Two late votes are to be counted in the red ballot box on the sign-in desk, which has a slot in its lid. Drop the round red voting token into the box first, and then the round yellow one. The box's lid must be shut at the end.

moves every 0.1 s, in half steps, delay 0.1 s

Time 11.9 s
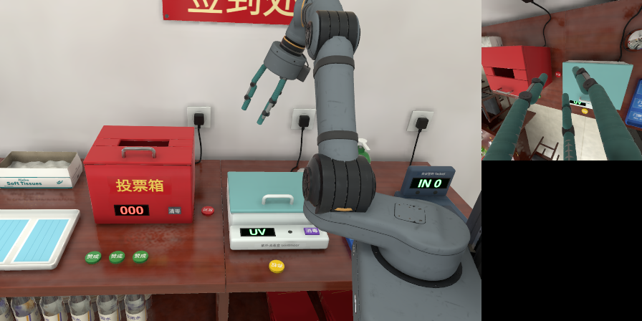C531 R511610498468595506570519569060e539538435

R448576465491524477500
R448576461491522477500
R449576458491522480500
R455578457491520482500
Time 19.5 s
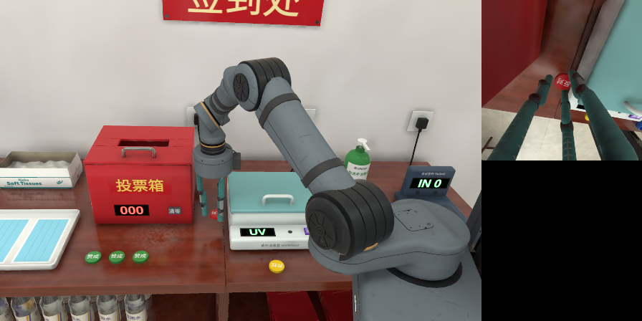C531 R487664457504600500544498590041e511556417

R497454495
R492428488503498501500
R488412484506496499500
R481404483513490498500
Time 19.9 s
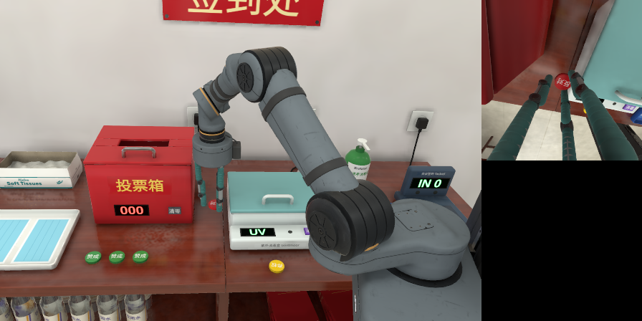C531 R486652456503600502544497590041e512550414

R472404483518486500500e509452431
R464406486521484501500e507462432
R460406490522482500500
R453410498525482501500
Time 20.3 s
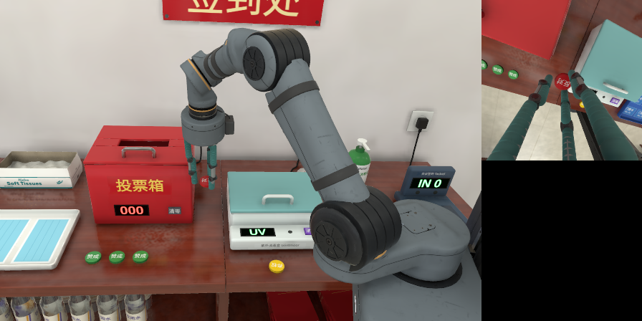C531 R479629452501598519532482593041e514538397

R444414507527482500500
R436422515527480500500
R430428525526480503500
R424438536526480503500
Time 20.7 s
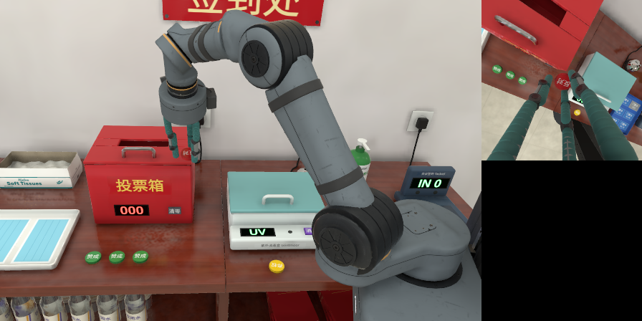C531 R465611455496593537519464591041e512534389

R421450544526480503500
R418464555529480504500
R417480562529480504500
R422498568526480503500
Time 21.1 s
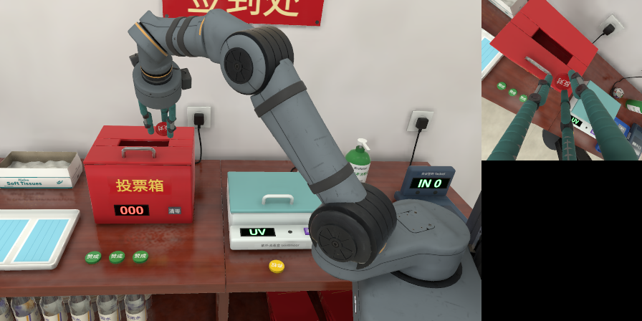C531 R450603465489585552508449585041e506537391

R428514572524482504500
R444530564520484504500
R461540552517488503500
R479538535512490503500
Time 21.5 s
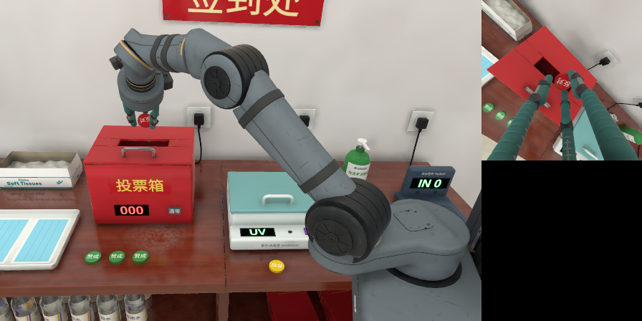C531 R435608480481575564499435576041e497549398

R490530520508494503500
R497518508
hold
hold
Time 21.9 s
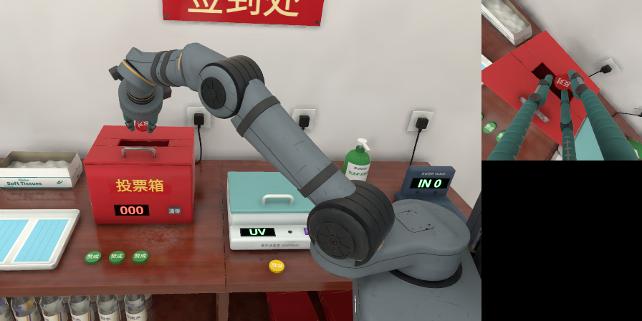C531 R434612482478572566498432573041e497551399

hold
R499508503
R496518506
R496526506
R497528504
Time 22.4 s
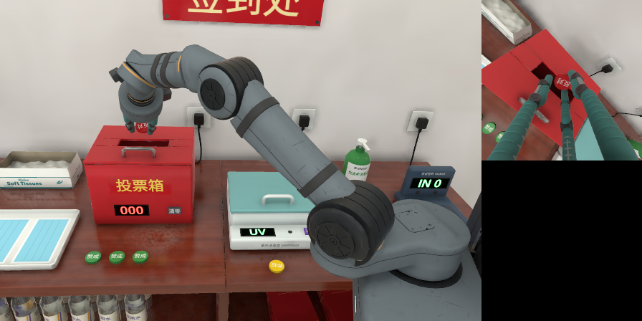C531 R434614483478572566498432574041e496553400

R500526500
R500522500
R501516502
R501510502500500500513
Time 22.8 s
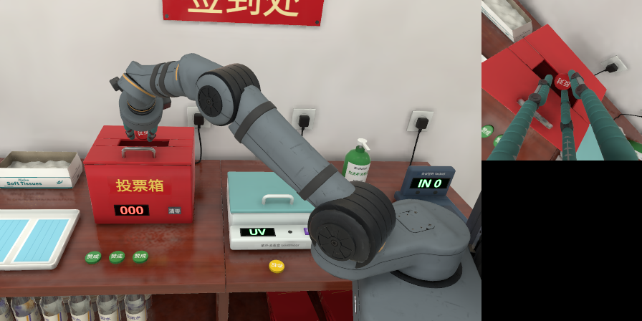C531 R433619483478572566498432574041e496555400

hold
hold
hold
hold
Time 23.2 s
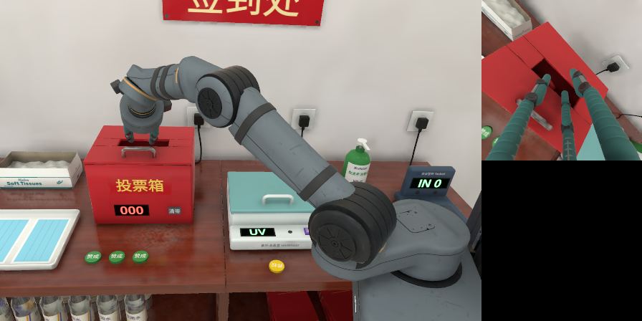C531 R433620484478572566498432573053e496556400

hold
hold
hold
hold
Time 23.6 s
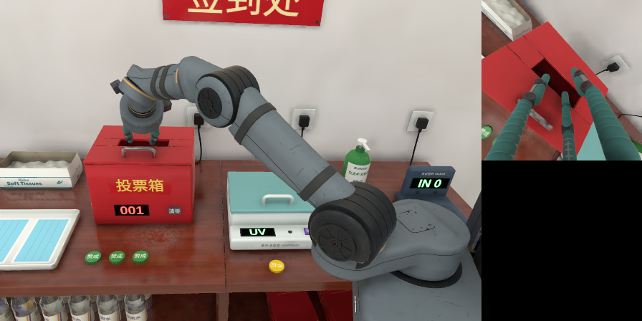C531 R433621483478572566498432574054e496556400

hold
hold
hold
hold
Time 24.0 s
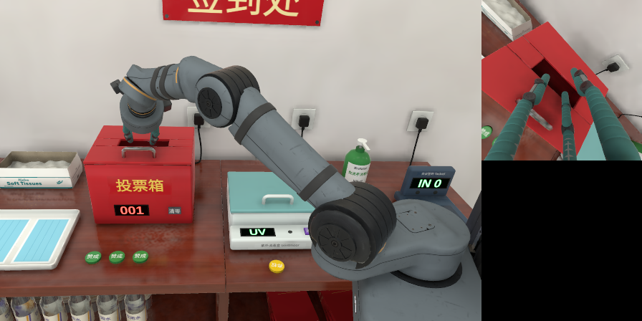C531 R433620484478572566498432574054e496556400

hold
hold
hold
hold
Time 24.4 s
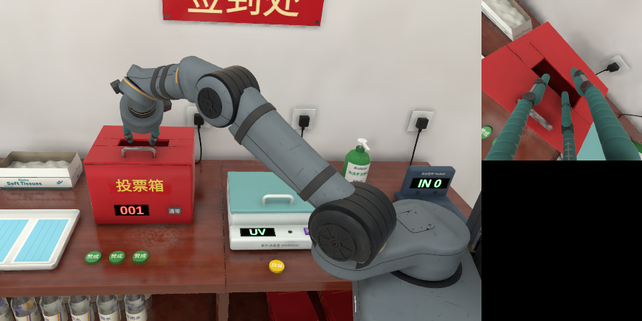C531 R433620484478572566498432574054e496556400

hold
hold
R502482495500500504500
R509462491497500508500
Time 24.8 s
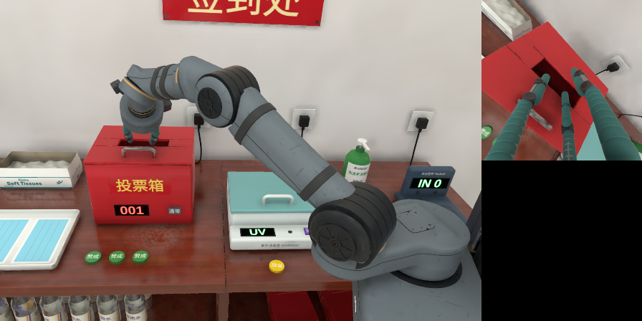C531 R433620483478572566498432574054e496555399

R529436486493500514500
R548422484492500521505
R568432481489502523500
R584452476486502522500
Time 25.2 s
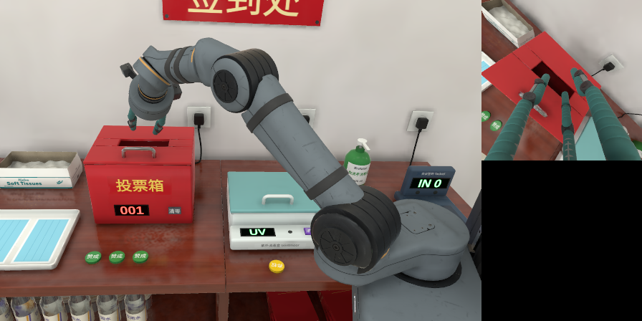C531 R439608481470571563505435576055e505545396

R590478475484500523500
R593496471483502524500
R594510469480502523500
R594520464479502521500e575494475
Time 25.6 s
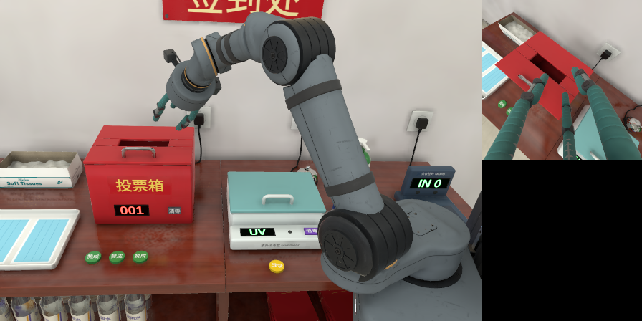C531 R460602474456571555518447583059e527530388

R590528461477502522500e576510477
R590534457475500521500
R590540461474502519500
R586546461473502517500e555498505
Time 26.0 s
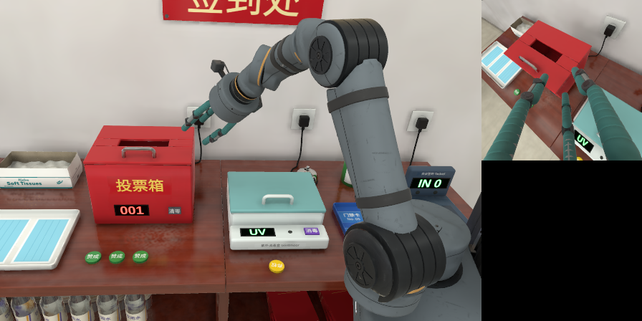C531 R480608466445571543526465590059e543532384

R583548456471502518500e543492515
R582550454470502516500e534492526
R581554452468500513500e527494538
R579556451468500511500e526500550
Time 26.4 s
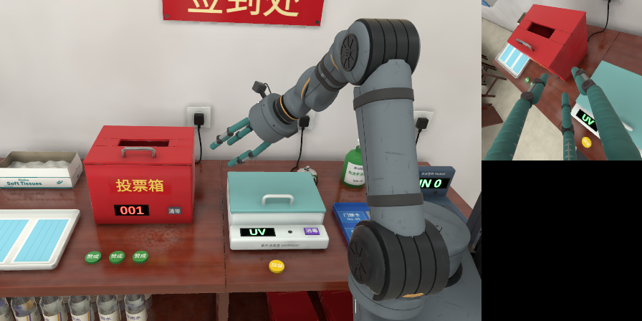C531 R498618456436571530531488594059e552530388

R576560450467500509500e528506558
R576560450469500508500e531510565
R575562449468500507500e537516573
R572566448467500505500e545520580
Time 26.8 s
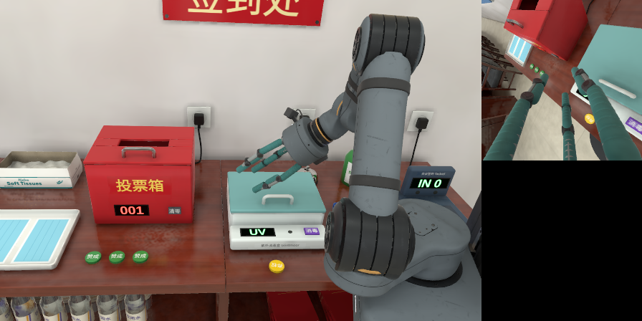C531 R515630446431571516532511594059e559532401

R572566448468500502500e553524579
R570566447471498500500e563532576
R568568448478498500500e573534569
R566570448484498499500e584542560
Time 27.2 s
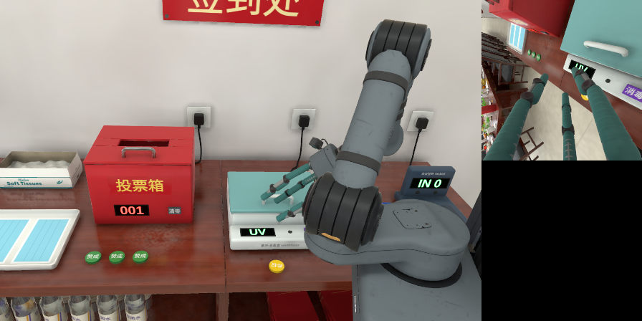C531 R530644435429570501532530590059e573538416

R555566454e582546541
R545560459495498498500e568544521
R527548469e549536514
R514534482e534528515
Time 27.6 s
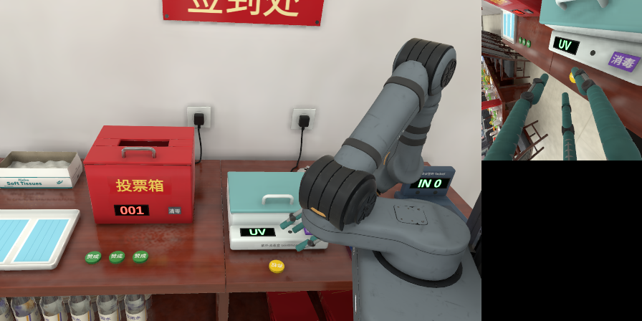C531 R541657426429570498532535588059e589548421

R505520493
hold
hold
R488510499
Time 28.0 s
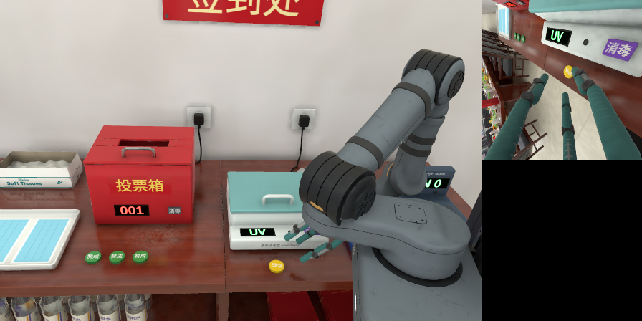C531 R542661424429570497531536588059e591550423

R475522499
R464530499
R460534499
R463536498
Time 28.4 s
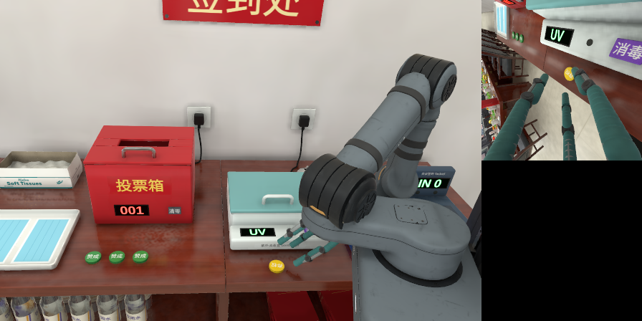C531 R537665424429570496531536588059e589554425

R471532499
R480526501
R487520500
R493514499
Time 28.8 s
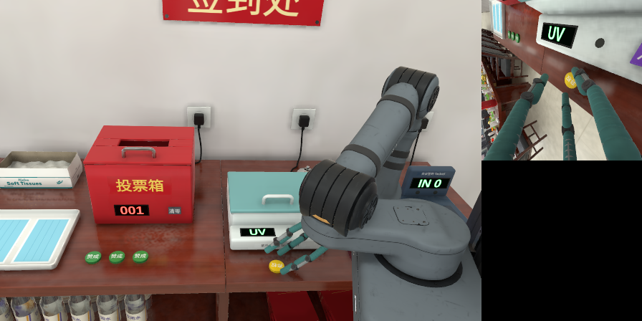C531 R531672424429571496531536588059e585561429

R496510500
hold
hold
hold
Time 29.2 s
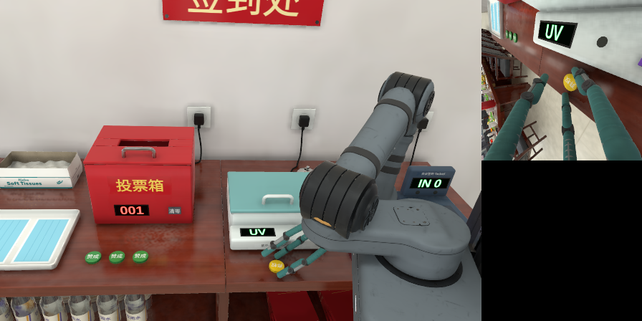C531 R529674424429571497531536588059e584563429

R500502500500500500478
R500506500
R500506500
R499506498
hold
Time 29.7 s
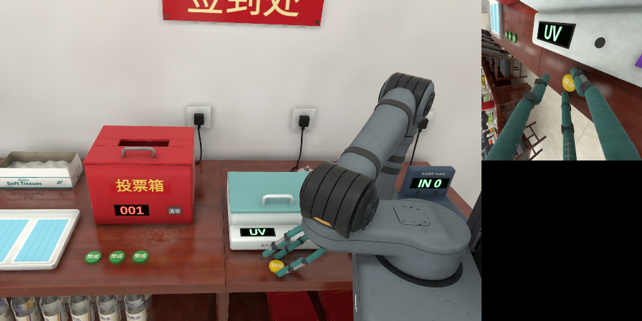C531 R530675424429571497531536588046e585564429

R500502500
R502492499
R509480500
R522466500
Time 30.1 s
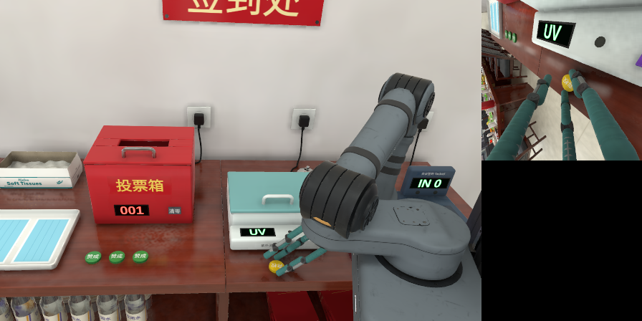C531 R530674424429571497531535588045e585563429

R536458501
R543456502
R543460502
R540468501
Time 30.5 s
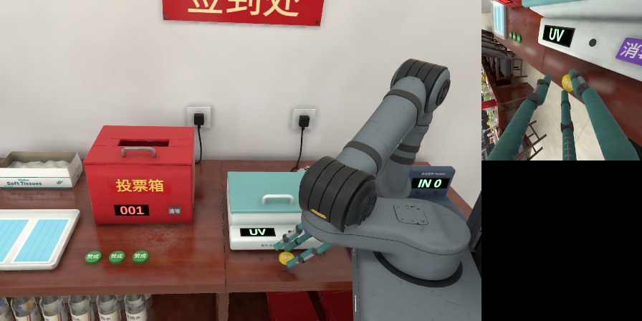C531 R538665424430571497532535588045e590552424

R533476500
R518488500
R504498500500500500500
R500502500
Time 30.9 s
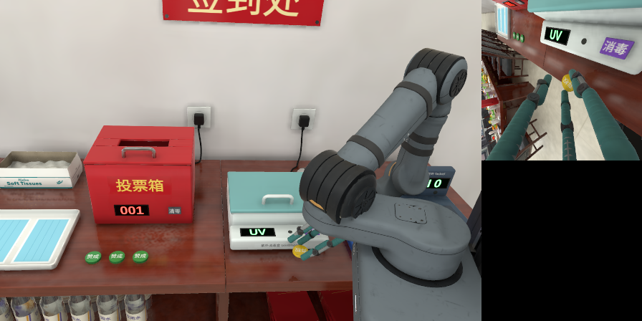C531 R544661424429571497532535588045e592550423

R500500500
R501496502
R498478505
R494456510
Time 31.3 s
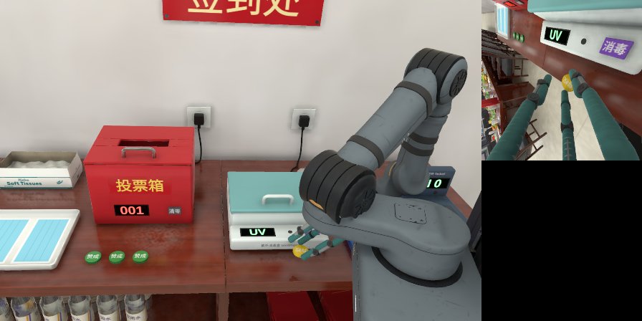C531 R544660424429571497532535588045e592549423

R473438522507496501500
R450430535516494501500
R433434541521490501500
R424440541523490502500
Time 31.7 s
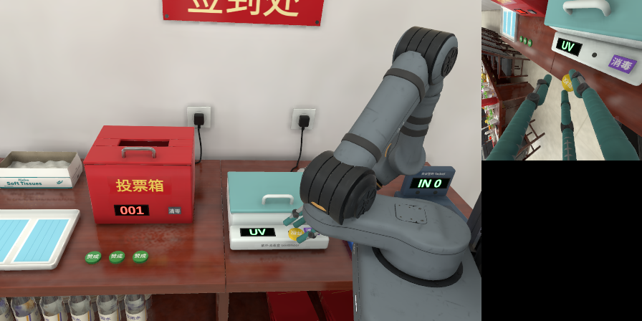C531 R538648429430572499530530591045e581538420

R421444544528488502500e418466459
R419446543529488501500
R416450542530488499500
R414452543530488499500
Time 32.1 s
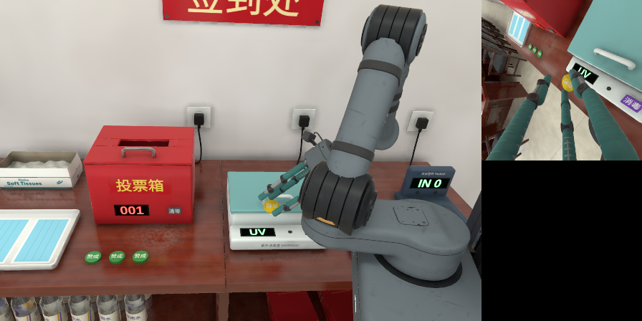C531 R519635439431572507520510598045e558528410

R415454545531486496500
R417456544531486496500
R413456541531486496500
R412458542532486493500
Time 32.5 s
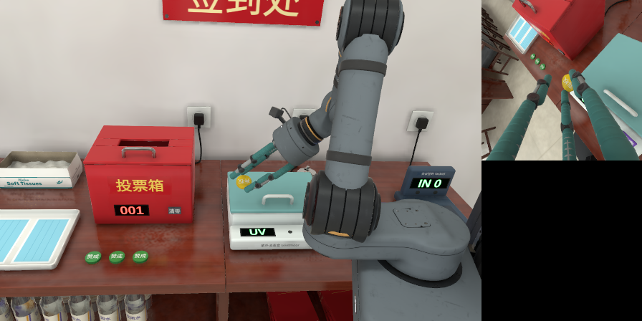C531 R501625448432572515509488599045e546525401

R410458543531486492500
R412460542531486492500
R412460542531486492500
R412462542531486490500
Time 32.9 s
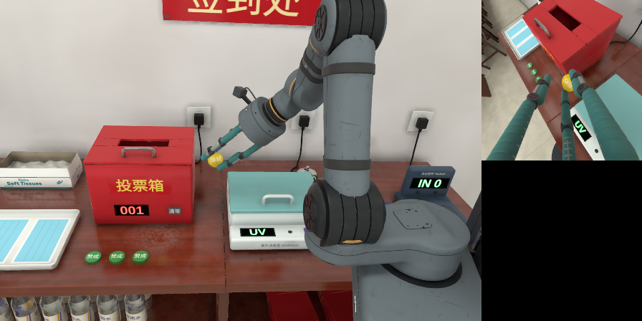C531 R482617457435572523496466594045e538524396

R410464543530486488500
R408466544528488489500
R408470544528488489500
R408472544525486488500
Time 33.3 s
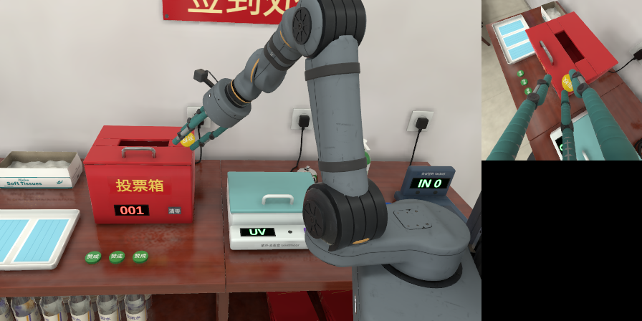C531 R462609466439573532482449584045e529525398

R407478547525486488500
R408488548523488489500
R419504543520490491500
R436516537516492492500
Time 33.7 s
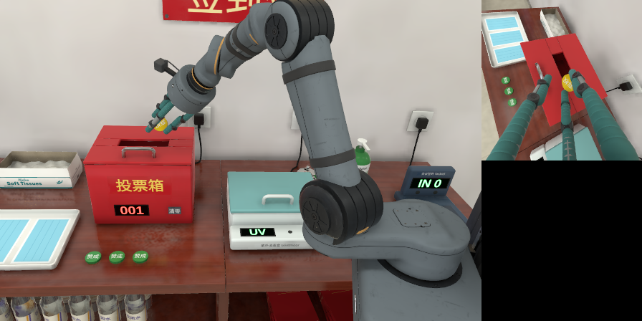C531 R445606474442573537470439573045e521528404

R459522526511494495500
R479522517507496497500
R492514511
hold
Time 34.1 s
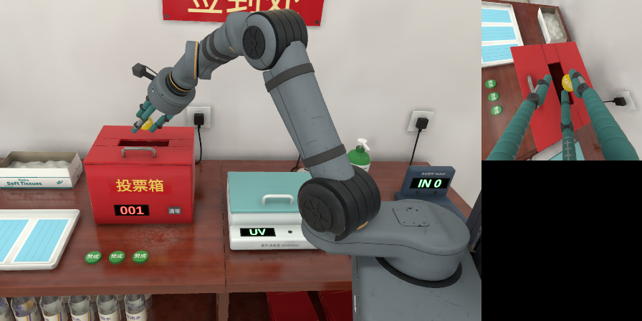C531 R436611480444572541463434566045e513534410

hold
hold
R496508502
R490518503
R490528503
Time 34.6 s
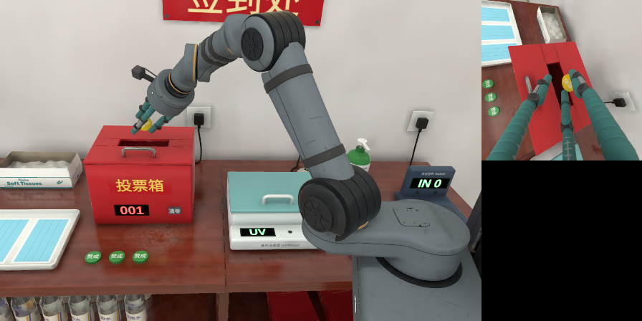C531 R435612480444572541463434566045e513535410

R495532503
R499530503
R500524500
R499516498
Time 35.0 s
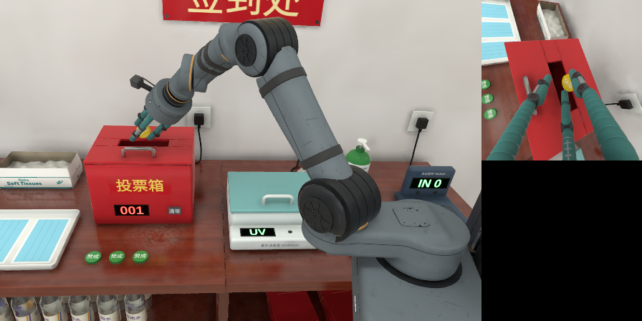C531 R434619481444572541463434566045e510538412

R499510498502500499512
hold
R500502500500500500500
hold
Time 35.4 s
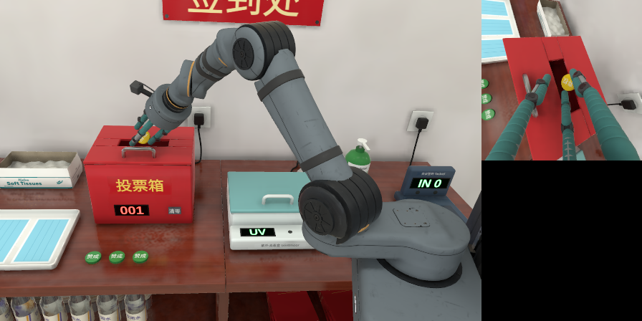C531 R434620481444572541463434565052e510539412

hold
hold
hold
hold
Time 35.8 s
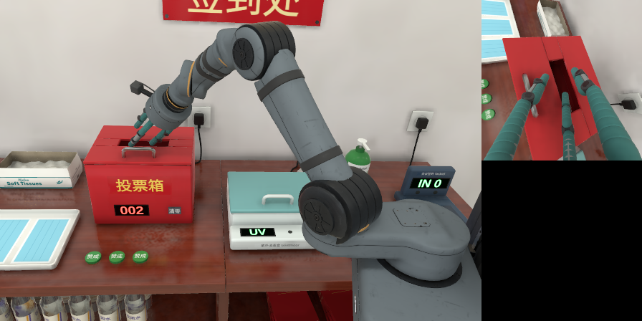C531 R434621481444572541463434565057e510539412

hold
R504484498
R506468495
R515450490
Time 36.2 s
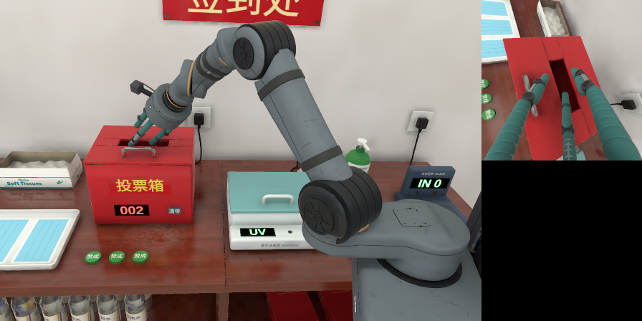C531 R434619481444572541463434565057e510538411

R522438485500500500539
R527428478
R534424475
R539422470
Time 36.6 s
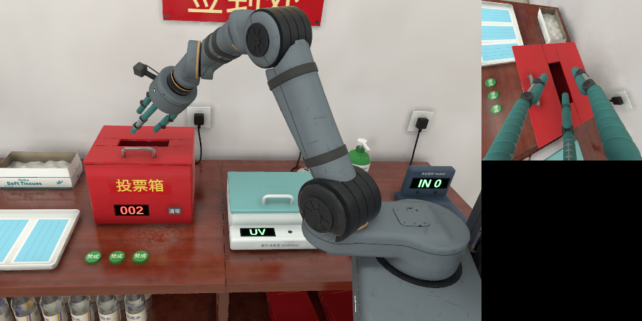C531 R438606477444572541463434565063e516531406

R541428469
R536440474
R528458480
R515480489
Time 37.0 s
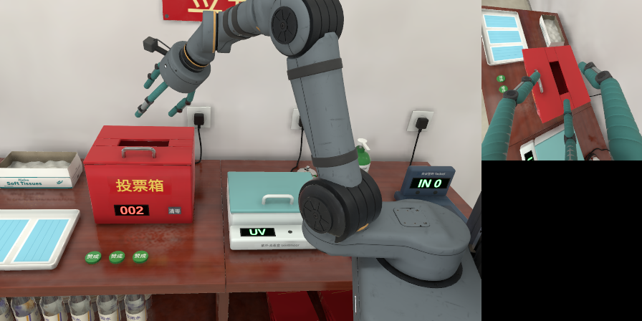C531 R447589471444572542463433565096e526523395

hold
hold
R499500503
hold
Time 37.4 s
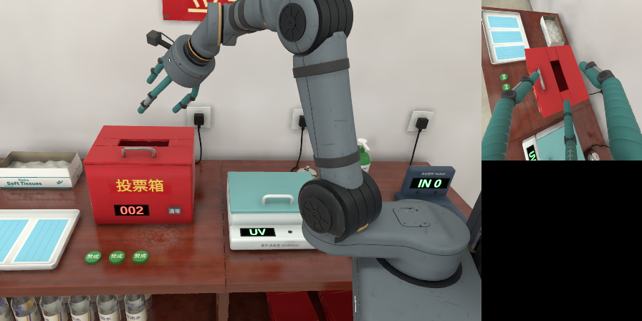C531 R448588470444572541463434565096e526523395

hold
hold
hold
hold
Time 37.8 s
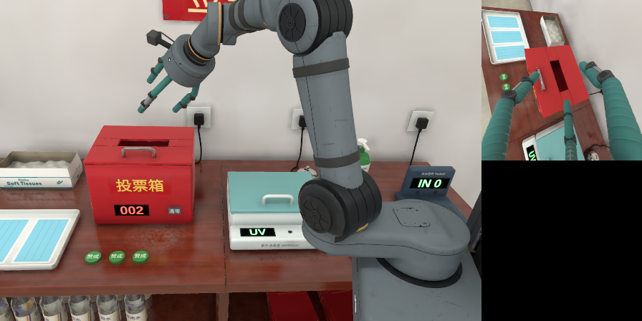C531 R448588470444572541463434565096e526523395

hold
hold
hold
hold
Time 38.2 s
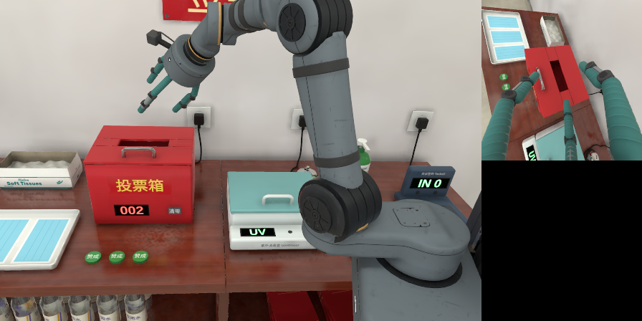C531 R448588470444572541463434565096e526523395

done
